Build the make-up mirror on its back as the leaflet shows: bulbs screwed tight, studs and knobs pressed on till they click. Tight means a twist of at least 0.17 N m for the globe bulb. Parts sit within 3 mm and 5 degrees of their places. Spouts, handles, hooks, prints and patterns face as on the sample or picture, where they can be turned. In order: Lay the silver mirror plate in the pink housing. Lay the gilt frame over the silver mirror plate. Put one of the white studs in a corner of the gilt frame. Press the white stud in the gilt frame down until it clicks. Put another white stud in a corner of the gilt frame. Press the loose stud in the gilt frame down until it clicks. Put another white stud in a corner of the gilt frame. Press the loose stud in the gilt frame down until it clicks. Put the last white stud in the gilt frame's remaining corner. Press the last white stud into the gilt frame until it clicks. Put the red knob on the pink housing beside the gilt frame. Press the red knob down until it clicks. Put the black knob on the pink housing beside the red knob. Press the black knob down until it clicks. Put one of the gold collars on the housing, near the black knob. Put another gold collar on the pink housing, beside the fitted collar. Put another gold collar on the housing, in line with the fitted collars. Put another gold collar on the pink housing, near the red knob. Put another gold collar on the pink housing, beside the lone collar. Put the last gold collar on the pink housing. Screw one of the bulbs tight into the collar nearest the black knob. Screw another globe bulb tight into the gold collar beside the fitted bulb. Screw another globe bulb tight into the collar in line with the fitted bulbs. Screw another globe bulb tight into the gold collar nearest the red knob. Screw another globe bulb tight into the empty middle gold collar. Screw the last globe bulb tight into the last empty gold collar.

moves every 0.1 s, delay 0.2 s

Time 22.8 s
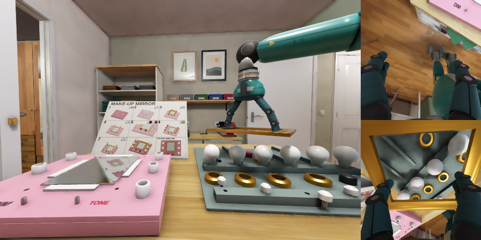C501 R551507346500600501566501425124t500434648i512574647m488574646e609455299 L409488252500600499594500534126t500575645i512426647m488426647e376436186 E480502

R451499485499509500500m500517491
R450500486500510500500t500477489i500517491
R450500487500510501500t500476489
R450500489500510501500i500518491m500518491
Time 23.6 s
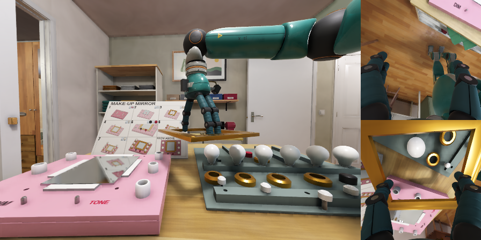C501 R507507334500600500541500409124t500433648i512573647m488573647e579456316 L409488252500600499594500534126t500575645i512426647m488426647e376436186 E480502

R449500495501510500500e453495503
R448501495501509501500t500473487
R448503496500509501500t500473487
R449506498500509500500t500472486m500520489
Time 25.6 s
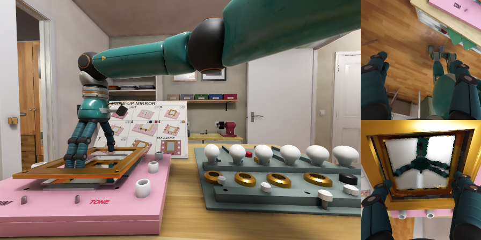C501 R442524331499600500501500400124t500431646i512572647m488572647e514465310 L409488252500600499594500534126t500575645i512426647m488426647e376436186 E480502

R500503500t500470485i500526486
R500504500t500485494i500509495m500507496
R500503500t500497498i500498499m500497501
R500501500t500499498i500496499m500494502
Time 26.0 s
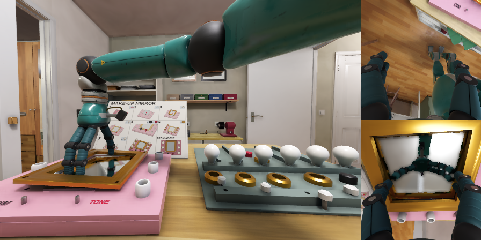C501 R442527331500600502501502400124t500432647i512573647m488573644e514467310 L409488252500600499594500534126t500575645i512426647m488426647e376436186 E480502

Ri500497500m500495502
Rt500503502i500496502m500493503
Rt500507502i500494502m500492503
Rt500501500i500498500m500498501
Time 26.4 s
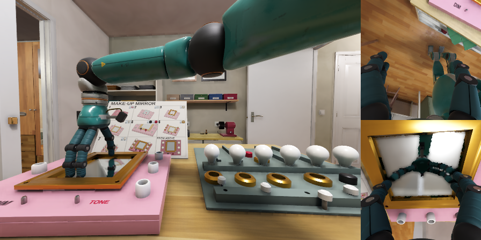C501 R442528331499600502501502400121t500431645i512569646m488569645e514467310 L409488252500600499594500534126t500575645i512426647m488426647e376436186 E480502

R500499500t500503501i500496501m500497501
R500493500t500505501i500495501m500496501
R502486500500499500500t500498499i500501499m500503499
R512483498500496500500m500504499
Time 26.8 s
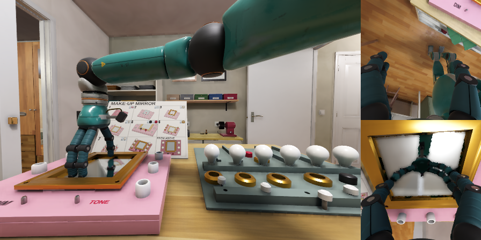C501 R442527331499600502501502400113t500435646i512565647m488563647e514467310 L409488252500600499594500534126t500575645i512426647m488426647e376436186 E480502

R525483495500493500500t500500499i500500499m500499499
R537486493500490500500t500511499i500490499m500489499
R544489491499487500500t500513500i500488500m500489500
R547492491499486499500t500510500i500488500m500489500
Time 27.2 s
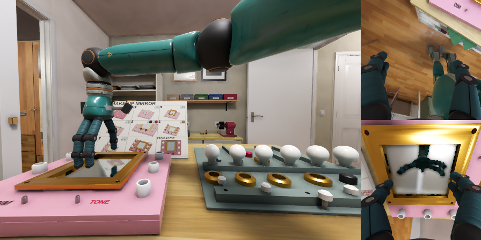C501 R447521330499600502506502400113t500434646i512565647m488564647e521463313 L409488252500600499594500534126t500575645i512426647m488426647e376436186 E480502

R548494491499486499500t500505500i500488500m500488500
R548497490499486499500t500504500i500488500m500488500
R548499490499486499500t500505500i500488500m500488500
R548499491499486499500t500507500i500488500m500488500
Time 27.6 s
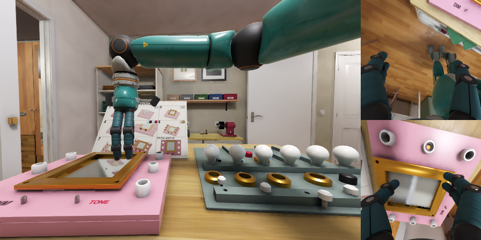C501 R467517326499600502526502404086t500447646i512550647m488550647e542460319 L409488252501600499594500534126t500575645i512426647m488426647e376436186 E480502

R548500491499486499500t500508500i500488500m500488500
R548502491499486500500t500509500i500488500m500488500
R548504490499486500500t500508500i500488500m500488500
R547506490499486499500t500511500i500488500m500488500e547496488
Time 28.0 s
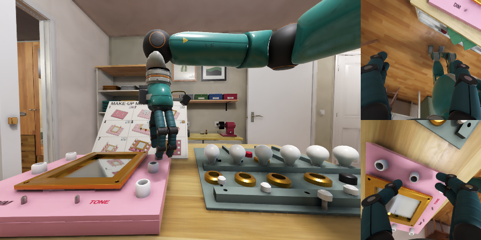C501 R488517322499600502546502411065t500454646i512536647m488535647e563459320 L409488252501600499594500534126t500575645i512426647m488426647e376436186 E480502

R546508491499486499500t500512500i500489500m500493500e544498486
R541510492499488499500t500512500i500495500m500495500e541500485
R534512493499490500500t500513500i500496500m500496500
R523511496500493500500t500503499
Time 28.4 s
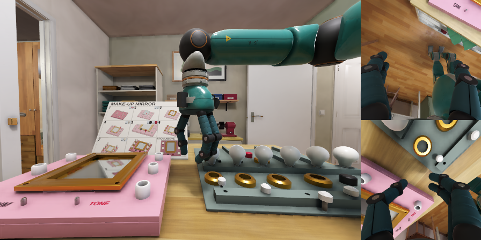C501 R509519318499600501564501423039t500466646i512522647m488522647e584459315 L409488252500600499594500534126t500575645i512426647m488426647e376436186 E480502

R514514497499496499500t500505498i500494499m500494499
R506507499t500502500i500499500m500499500
Rt500506499i500498499m500498499
Rt500501500i500502500m500502500
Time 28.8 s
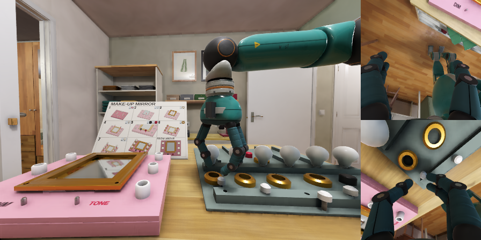C501 R520525316499600500572501431025t500476645i512518647m488518647e595460310 L409488252500600499594500534126t500575645i512426647m488426647e376436186 E480502

Rt500501500i500500499m500500499
R499501500t500501501i500502501m500502501
R499507501501500500500t500502500i500499500m500498500
R500514501t500505498i500496499m500496499
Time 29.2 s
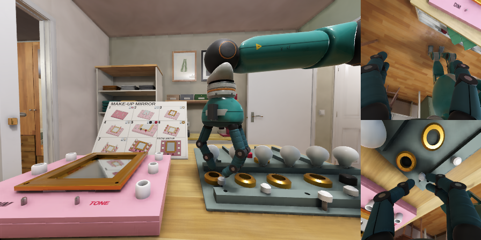C501 R521525316500600500572500431021t500479645i512517646m488517646e595460310 L409488252500600499594500534126t500575645i512426647m488426647e376436186 E480502

R500513500t500501500i500501500m500501500
R500509499t500503501i500497501m500497501
R500505500i500497501m500497501
R500503500t500504500
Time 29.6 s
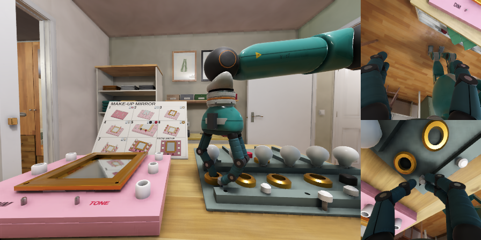C501 R520530316500600501572501431017t500482645i512516646m488516646e595463311 L409488252500600499594500534126t500575645i512426647m488426647e376436186 E480502

Rt500505500i500495500m500494500
Rt500505500i500495500m500495500
Rt500499500i500495500m500499500
Rt500503499i500498499m500497499
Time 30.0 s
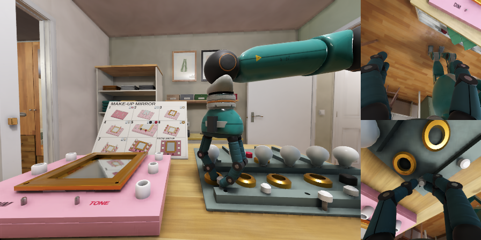C501 R520531316500600501572501431010t500486646i512512647m488512647e595463311 L409488252500600499594500534126t500575645i512426647m488426647e376436186 E480502

R500499500t500507497i500497498m500495498
R500493500t500509497i500497498m500495498
R499485500t500506497m500496498
R495476502500499500500t500505498
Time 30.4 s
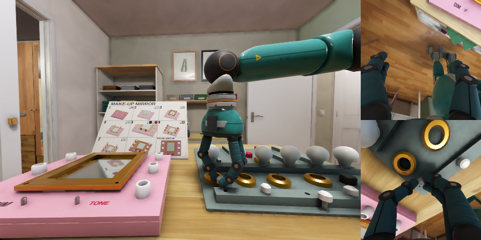C501 R520531316500600501572501431008t500486646i512511647m488511647e595463311 L409488252500600499594500534126t500575645i512426647m488426647e376436186 E480502

R489471505m500495498
R477471509500498500500
R466474512500497500500i500496498
R458480514500496500500t500506498e458493515
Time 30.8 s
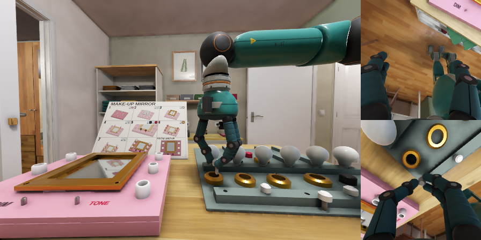C501 R517520317499600501573501432008t500487645i512511647m488511647e593460311 L409488252500600499594500534126t500575645i512426647m488426647e376436186 E480502

R455485516500496500500e455495514
R454490517500496500500e452499512
R453495516500496500500e452502509
R453498516500496500500t500507497i500495498m500494497e453500505
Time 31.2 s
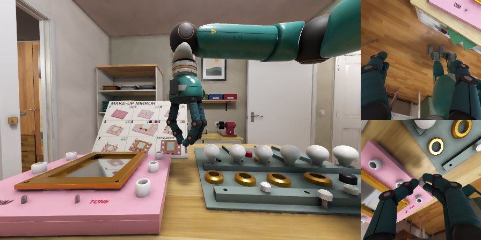C501 R499511324500600500577500436008t500487645i512511646m488511647e576457317 L409488252500600499594500534126t500575645i512426647m488426647e376436187 E480502

R453501517501495501500
R453504517501495501500
R454504516500496500500m500494498
R458505515500497500500
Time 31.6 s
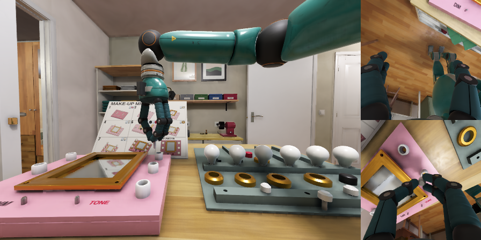C501 R478511331500600500581500442007t500487645i512511646m488511646e555457320 L409488252500600499594500534126t500575645i512426647m488426647e376436186 E480502

R464506513501497501500
R475508509501498501500
R484508506501498500500
R492505503
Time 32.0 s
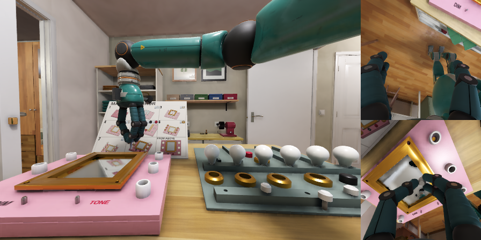C501 R461513337500600499584500446007t500487645i512511646m488511647e535460318 L409488252500600499594500534126t500575645i512426647m488426647e376436186 E480502

hold
hold
hold
hold
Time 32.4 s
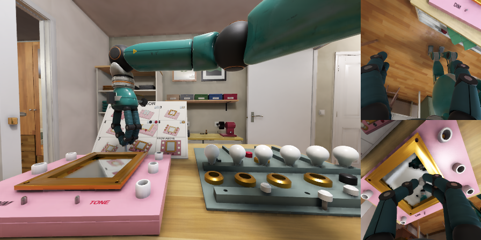C501 R458515338500600500585500447007t500487645i512511646m488511647e529461316 L409488252500600499594500534126t500575645i512426647m488426647e376436186 E480502

hold
B501503498
B503508496
B505514494
R498501500 B507520491
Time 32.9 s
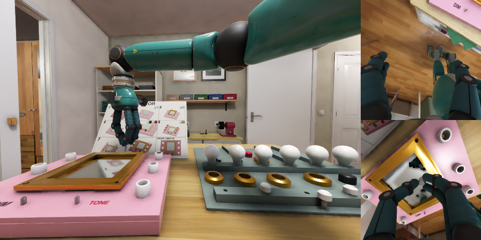C501 R458515338500600500585500447007t500487645i512511646m488511647e529461316 L409488252500600499594500533126t500575645i512426647m488426647e375436186 E480502

B509524489
B511528487
B512531486
B512534485
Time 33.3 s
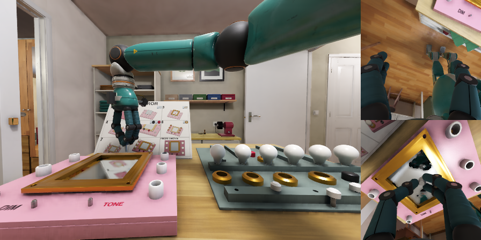C501 R458517338500600500585500447007t500487645i512511646m488511647e530463317 L410490253500600499594500534126t500575645i512426647m488426647e378438186 E480502

B513535484
B513535484
B513534484
B512533485
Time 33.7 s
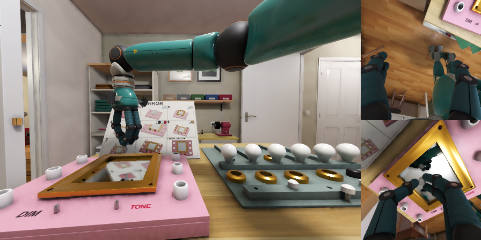C501 R456516340500600500585500447007t500487645i512511646m488511647e529463319 L407489254500600499594500534126t500575645i512426647m488426647e376437187 E480502

B511530486
B510526488
B509522490
B506517492
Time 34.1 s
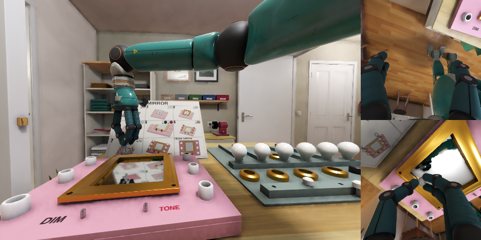C502 R460521341500600500585500447007t500487645i512511646m488511647e533467320 L412494255500600499594500534126t500575645i512426647m488426647e380441189 E480502

B504512494
hold
hold
hold
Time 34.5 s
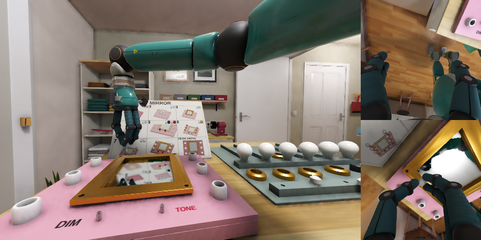C501 R460517340500600500585500447007t500487645i512511646m488511647e532463319 L411490254501600499594500534126t500575645i512426647m488426647e379438188 E480502

hold
hold
R498500501
R495500504
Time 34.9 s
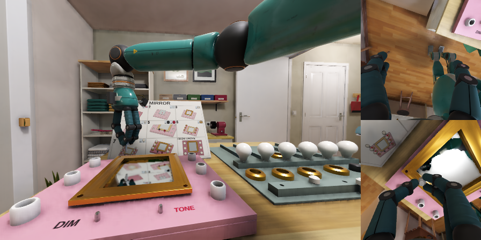C501 R455518341500600500585500448007t500487645i512511646m488511647e526464320 L407491255500600499594500535126t500575645i512426647m488426647e374438189 E480502

R491501508
R485504513
R481507516
R485510512500499501500
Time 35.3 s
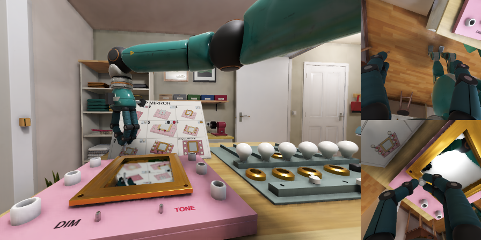C501 R452518343500600500585500448007t500487645i512511646m488511647e523464319 L407491255500600499594500534126t500575645i512426647m488426647e374438189 E480502

R493512506
R498508502
hold
R500500500
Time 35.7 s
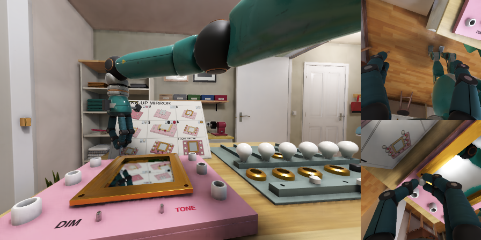C501 R452522347499600500586500448007t500487645i512511646m488511647e520466314 L412490254500600499594500534126t500575645i512426647m488426647e379438188 E480502

hold
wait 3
R501500500
hold
hold
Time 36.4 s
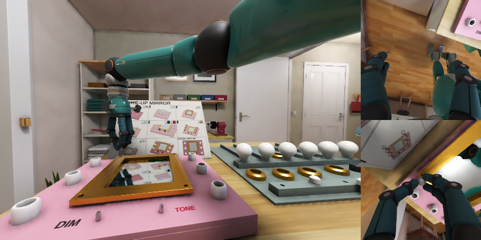C501 R452522347499600500586501448007t500487645i512511646m488511647e519467314 L412490254500600499594500534126t500575645i512426647m488426647e378438188 E480502

hold
R500501500501500501500
R500502500502500503500
R501504501501500504500
R500505500
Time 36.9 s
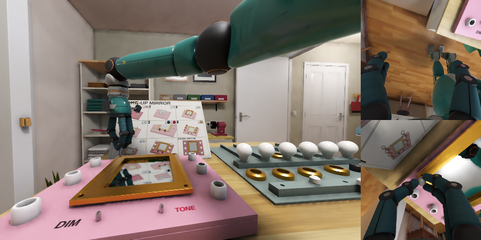C501 R452522347499600501586502448007t500487645i512511646m488511647e520467314 L412490254500600499594500534126t500575645i512426647m488426647e378438188 E480502

R500504500
R499504499
R500505500
R500505500
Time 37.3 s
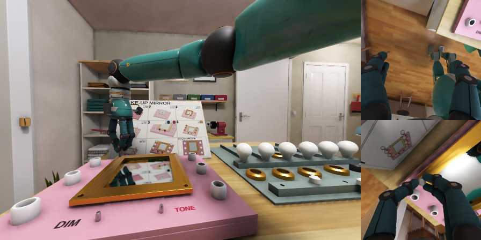C501 R447524348495600501586505449007t500487645i512511646m488511647e518468317 L407491255500600499594500534126t500575645i512426647m488426647e374438189 E480502

R500504500
R500504500
R500505500
R500505500
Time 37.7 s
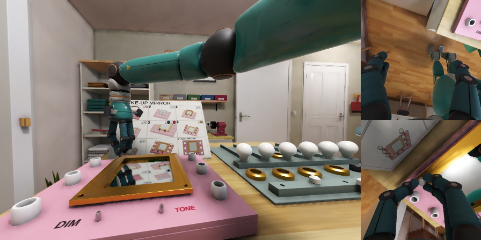C501 R452526347495600501585505448007t500487645i512511646m488511647e523469316 L412490254500600499594500534126t500575645i512426647m488426647e378438188 E480502

R500504500
hold
hold
hold
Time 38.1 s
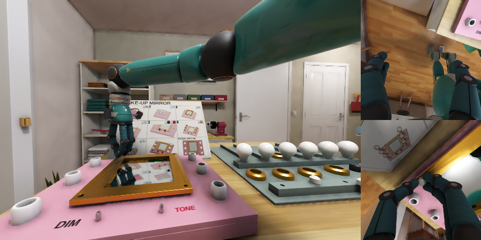C501 R452528347495600501585505448007t500487645i512511646m488511647e523470316 L412490254500600499594500534126t500575645i512426647m488426647e378438188 E480502

R500500500t500504499i500498500m500497499
R501500499t500499500i500499500m500499500
R502500499t500498500i500501500m500502500
R502499499t500497500i500503500m500503500
R500493500500500497500t500497500i500505500m500504500
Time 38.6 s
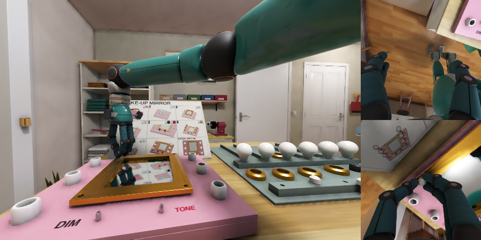C501 R452528346495600502585505448009t500486646i512512647m488512647e524470316 L412490254500600499594500534126t500575645i512426647m488426647e378438188 E480502

R498487500499500496500t500501500i500501500m500500499
R498489500499500497500t500501500i500501500m500502500
R499495501t500504500i500496500m500496500
Rt500505500i500495500m500496500
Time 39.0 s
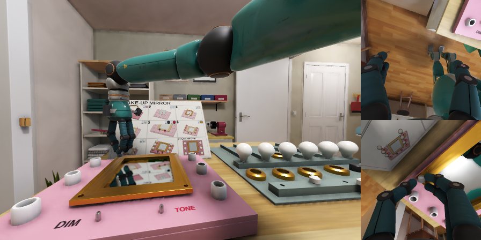C501 R452524346499600501586502448014t500484646i512515647m488514646e521468315 L412490254500600499594500534126t500575645i512426647m488426647e378438188 E480502

R500500500t500505500i500495500m500495500
R500502500t500505500i500495500m500495500
R500505500t500505500i500495500m500495500
R500505500t500505500i500495500m500495500
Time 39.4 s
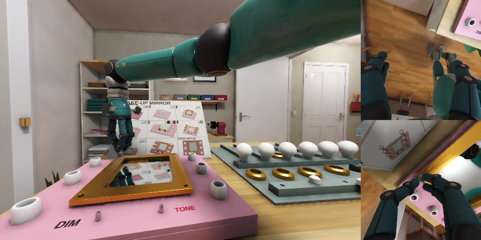C501 R452524346499600501586501448004t500489646i512510647m488510647e520468314 L412490254500600499594500534126t500575645i512426647m488426647e378438188 E480502

Rt500504499i500497499m500497499
Rt500513493i500489495m500490495
Rt500523486i500481490m500481490
R500501500t500524485i500480490m500481490
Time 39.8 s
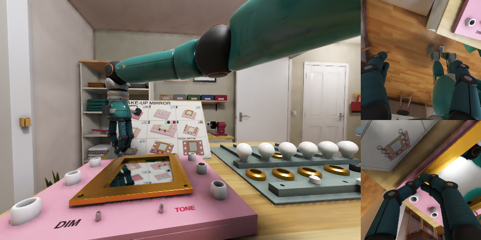C501 R452525347499600501586501448000t500494645i512506646m488506646e520468314 L412490254500600499594500534126t500575645i512426647m488426647e378438188 E480502

R500505500t500523485i500481490m500481490
R500510500t500519488i500485492m500485492
R501515500t500515492i500488494m500489495
R502518499t500510495i500491496m500492497
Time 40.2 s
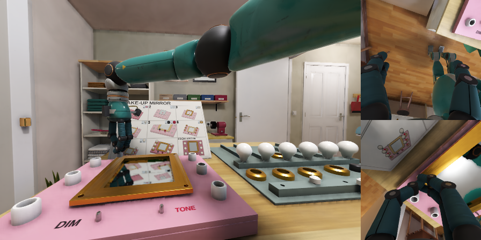C501 R452526347499600501586502448000t500499643i512501645m488501644e520468314 L412490254500600499594500534126t500575645i512426647m488426647e378438188 E480502

R503518499t500506497i500494497m500494497
R503519499t500502500i500498499m500497499
Rt500500501i500500501m500499500
hold
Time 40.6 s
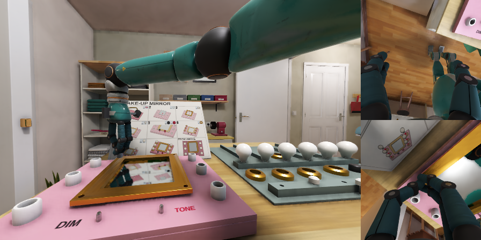C501 R451526347498600502585503448000t500499642i512501645m488502645e520469315 L412490254500600499594500534126t500575645i512426647m488426647e378438188 E480502

Ri500500501
Rt500503499
R500500501500500500500t500504499i500499500m500499500
R502494500499500499500t500505499m500498500
R507487498t500506498i500497499m500497499
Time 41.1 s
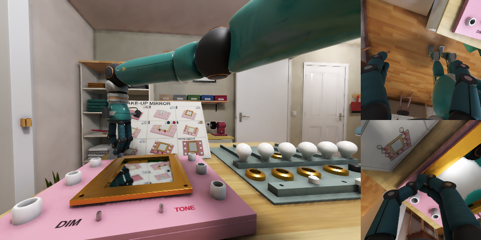C501 R446527348498600502586502449000t500497643i512500644m488501644e515470316 L407491255500600499594500534126t500575645i512426647m488426647e374439189 E480502

R519484495500499499500t500507497i500495498m500495498
R531487492500497500500
R543492491499495500500t500501499i500500499m500500499
R550494490499495500500t500491501i500509501m500509501
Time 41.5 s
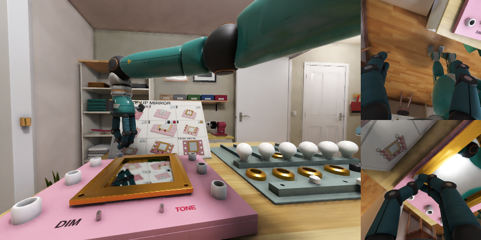C501 R457521345499600501586501449000t500497644i512503646m488503646e525466316 L412490254500600499594500534126t500575645i512426647m488426647e379438188 E480502

R552495488500495500500t500484502i500515501m500514501
R553497487500495499500i500514501m500514501
R553498487499494499500t500490501
R553499488499494499500t500496500
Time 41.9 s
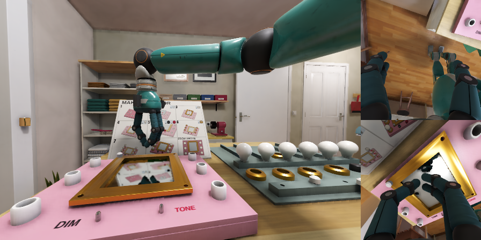C501 R479518341499600502590502456008t500487645i512512646m488512646e549464323 L412490254500600499594500534126t500575645i512426647m488426647e378438188 E480502

R552500488499494500500
R552501488499495500500
R553500488499495499500
R553500488499495499500
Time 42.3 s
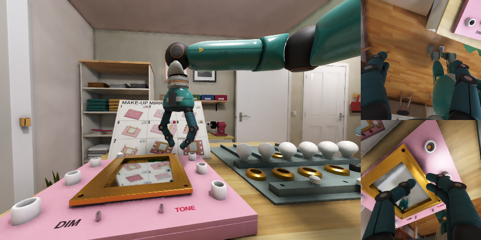C501 R502518335499600501593502464021t500481645i512518647m488518646e573463321 L412490254501600499594500534126t500575645i512426647m488426647e378438188 E480502

R552500488499494499500
R552500488499494500500e546491473
R552501488499495500500e545489468
R552501488500495500500
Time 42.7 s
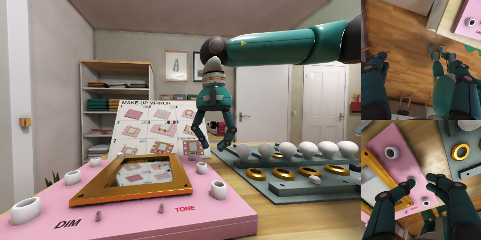C501 R525518330499600501596501472021t500481645i512518647m488518646e595461313 L412490254501600499594500534126t500575645i512426647m488426647e378438188 E480502

R552502488500495499500
R552504488499495499500
R552506488499494500500
R551508488500494500500
